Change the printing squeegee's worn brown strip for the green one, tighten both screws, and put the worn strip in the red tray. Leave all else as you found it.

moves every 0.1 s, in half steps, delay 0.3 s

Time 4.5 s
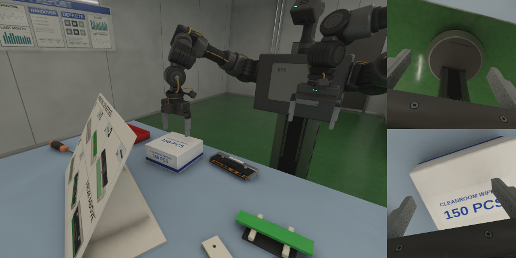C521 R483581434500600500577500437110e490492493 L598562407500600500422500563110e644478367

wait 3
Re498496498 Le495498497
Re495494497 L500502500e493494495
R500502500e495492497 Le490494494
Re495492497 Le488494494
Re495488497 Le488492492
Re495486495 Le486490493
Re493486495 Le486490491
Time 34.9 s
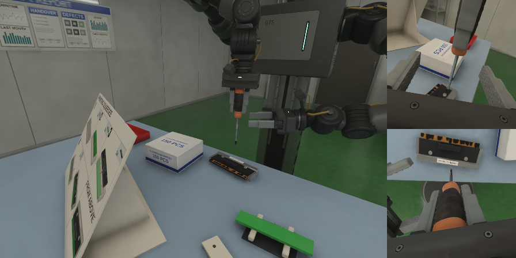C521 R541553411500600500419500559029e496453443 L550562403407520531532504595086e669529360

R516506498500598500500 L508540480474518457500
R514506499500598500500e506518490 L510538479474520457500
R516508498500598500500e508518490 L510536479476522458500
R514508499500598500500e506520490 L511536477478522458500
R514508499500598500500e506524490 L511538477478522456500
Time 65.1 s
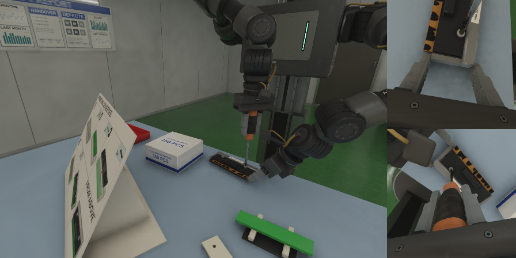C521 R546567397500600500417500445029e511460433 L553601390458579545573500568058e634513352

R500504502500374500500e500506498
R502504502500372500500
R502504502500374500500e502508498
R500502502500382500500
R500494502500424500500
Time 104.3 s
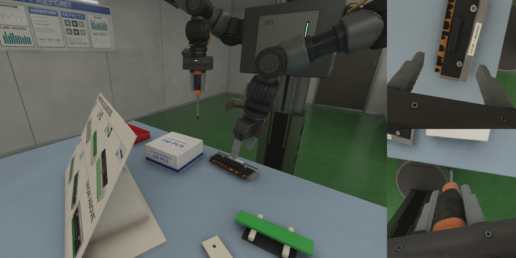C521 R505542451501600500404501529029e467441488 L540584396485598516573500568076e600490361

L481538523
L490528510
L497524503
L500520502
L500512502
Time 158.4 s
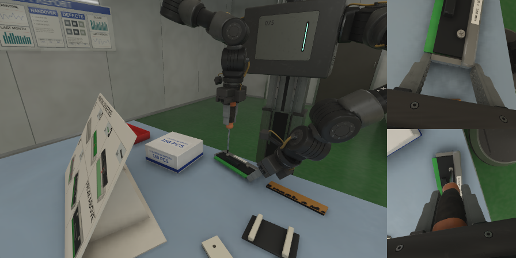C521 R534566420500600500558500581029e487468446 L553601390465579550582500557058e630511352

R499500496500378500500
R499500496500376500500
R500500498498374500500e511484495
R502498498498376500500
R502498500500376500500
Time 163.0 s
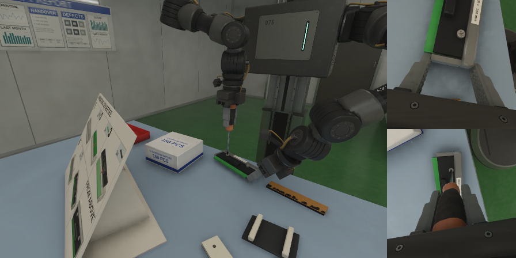C521 R534568420500600500585500553029e486474446 L553601390465579550582500557058e630511352

R498484500500464500500e510460498
R500490500500418500500e511470495
R498498500500392500500e506480499
R496500501500382500500
R496500499500378500500
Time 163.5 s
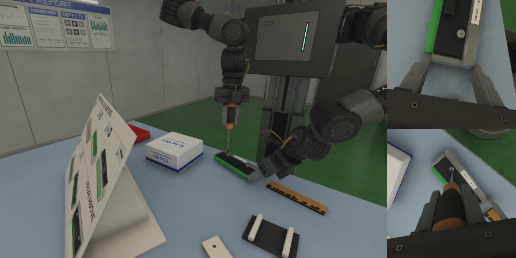C521 R534565420500600500592500540029e487469446 L553601390465579550582500557058e630511352

R498498498500376500500
R500500498500374500500
R500498498500374500500
R499498496500376500500
R499498496500376500500
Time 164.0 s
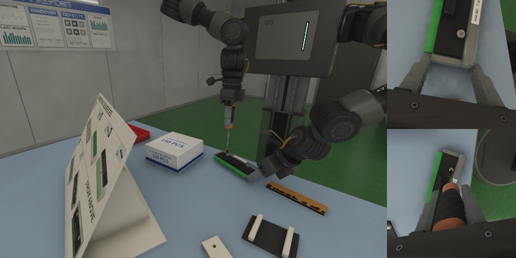C521 R533566420500600500518500598029e487466446 L553601390465579550582500557058e630511352

R502500498500376500500e511482495
R502500498498376498500
R502500498500376498500
R502498498500376500500e513482495
R502498500500374500500
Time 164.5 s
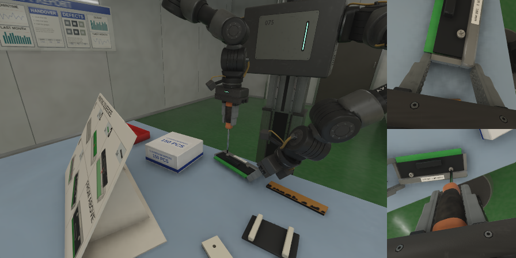C521 R533566419500600500413500550029e490462445 L553601390465579550582500557058e630511352

R504498499500376500500
R502500502500376500500e512480497
R502500502500376500500
R502498502500376500500
R504498501500374498500e514480497
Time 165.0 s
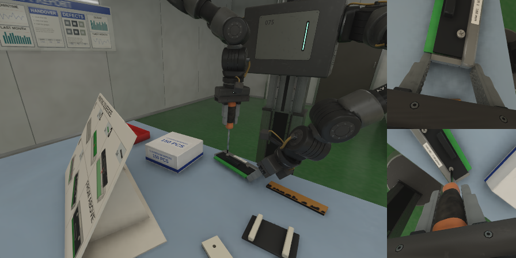C521 R534565418500600500411500454029e493458444 L553601390465579550582500557058e630511352

R503500503500374498500
R501498504500384500500
R501498504500426500500
R500500502500470500500
R500500500
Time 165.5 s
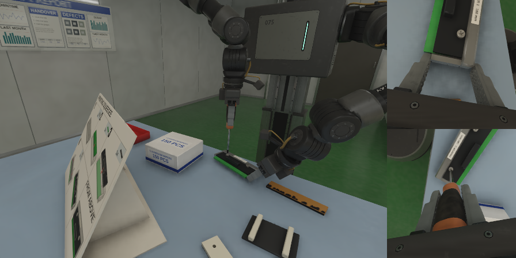C521 R534565419500600500511500401029e496454443 L553601390465579550582500557058e630511352

hold
hold
R500510500
R500520500500504500500
R500518500500530500500
R500508498500560500500
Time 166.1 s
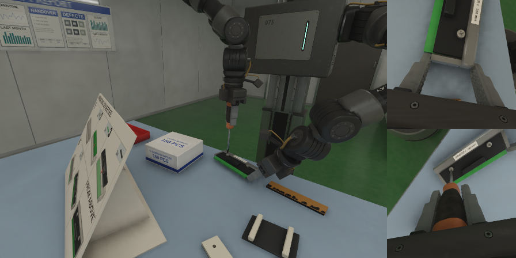C521 R535566419500600500524500403029e496454443 L553601390465579550582500557058e630511352

R498504498500592500500e492514502
R498504498500612500500
R496504499500624500500
R496504499500626500500e486520503
R496504499500626500500
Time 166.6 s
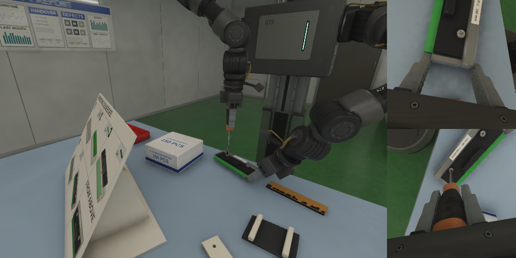C521 R534568419500600500476500403029e495457443 L553601390465579550582500557058e630511352

R496504501500626500500
R496504501500626500500
R496504501500628500500e489520505
R497504503500626500500
R498504502500626502500
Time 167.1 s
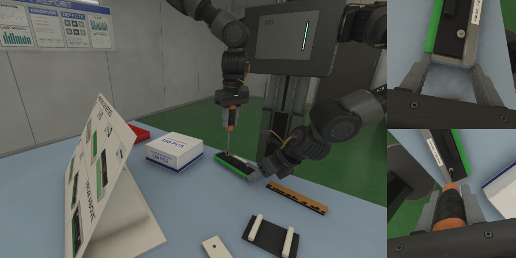C521 R534568418500600500402500478029e491463444 L553601390465579550582500557058e630511352

R498504502500626500500e489520505
R498504502500620500500
R498504502498578500500
R498504500500534500500
hold
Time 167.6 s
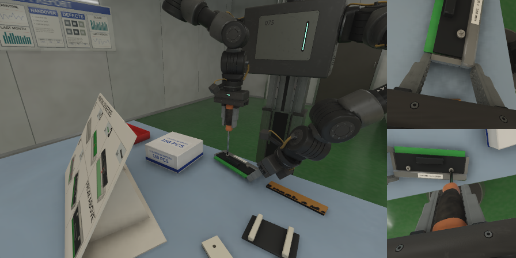C521 R533568419500600500444500583029e488467445 L553601390465579550582500557058e630511352

R500504500500506500500
hold
hold
R498500500500496500500
R498496500500488500500
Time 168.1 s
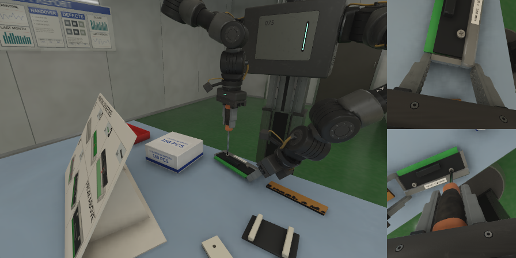C521 R533568419500600500455500589029e488467446 L553601390465579550582500557058e630511352

R500486500498488500500
R500478500498488502500
R502478498500464502500
R506484492502434500500e513476495
R514488480500418500500e520474489
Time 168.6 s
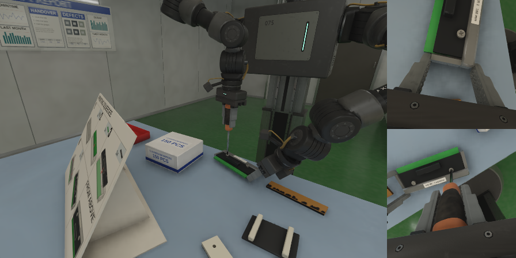C521 R533566419500600500450500586029e488465446 L553601390465579550582500557058e630511352

R521490468500414500500e530480481
R533492456500416500500e541484474
R540494444500416500500e554488467
R543496439500414500500e562490465
R544498441500414500500e562490467
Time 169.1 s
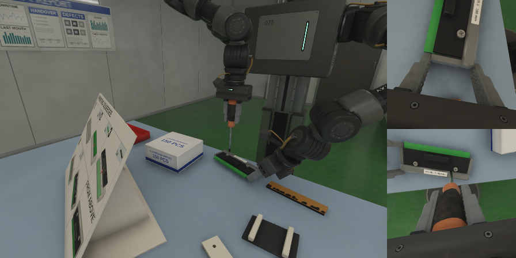C521 R536563414500600500409500541029e495460442 L553601390465579550582500557058e630511352

R536504453498414498500e557494472
R529506465498414498500
R517508478498414500500
R510508490500420500500
R503506497500450500500
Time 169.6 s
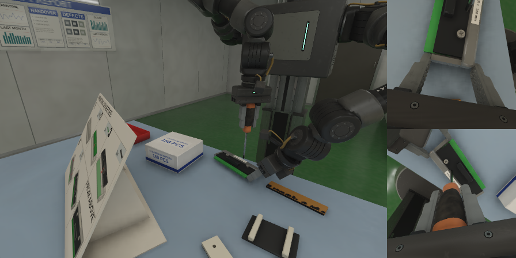C521 R546563400500600500406500466029e510458434 L553601390465579550582500557058e630511352

R500502500500482500500
hold
hold
R500512502500500500500e495518497
R500522502500506500500e485532497
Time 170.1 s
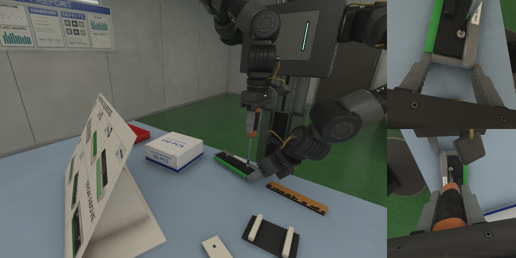C521 R548564398500600500431500428029e513457433 L553601390465579550582500557058e630511352

R498518500500538500500e483538498
R498506500500576500500e484532500
R496504501500606500500
R496504501500618500500
R497504503500624500500
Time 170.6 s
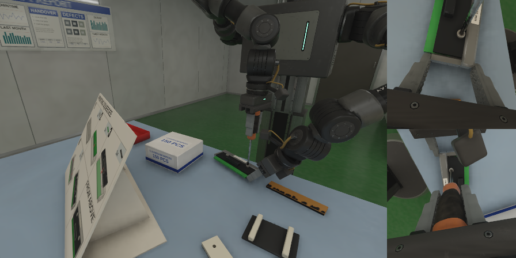C521 R548567398500600500419500441029e510464433 L553601390465579550582500557058e630511352

R497504503500626500500e484520504
R497504503500626500500
R499506504500626500500e486522503
R499506504500626500500
R499506504502624500500e490518502
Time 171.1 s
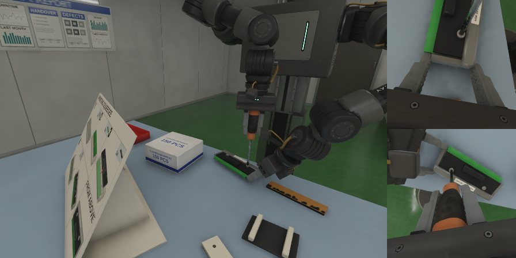C521 R548567398500600500415500552029e506470433 L553601390465579550582500557058e630511352

R501506504502624498500e500504500
R501506504500626500500e498500500
R503506503500626500500e500498500
R503506503502626500500e498504500
R503506503502626500500e498508500
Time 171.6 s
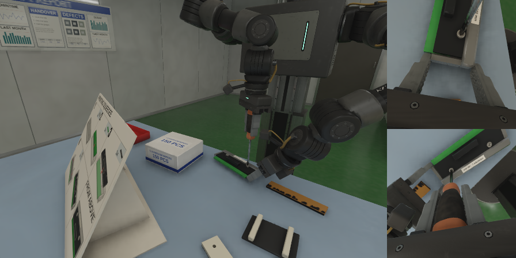C521 R547567399500600500498500600029e504473434 L553601390465579550582500557058e630511352

R505506503500624500500e503508497
R504506501500624500500
R504504501500618500500e503502497
R502494500500578498500
R500484500500524498500e502480502
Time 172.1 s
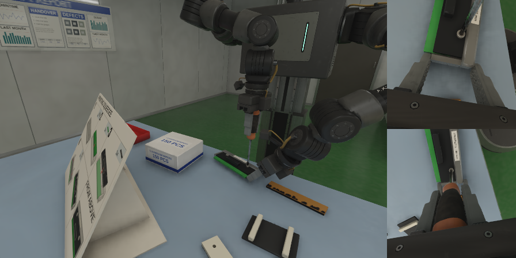C521 R548567400499600500593501536029e504474434 L553601390465579550582500557058e630511352

R500484500502464500500e504474501
R498492502500418500500e508472500
R498498500500392500500
R496498501500380500500
R496498499500376500500
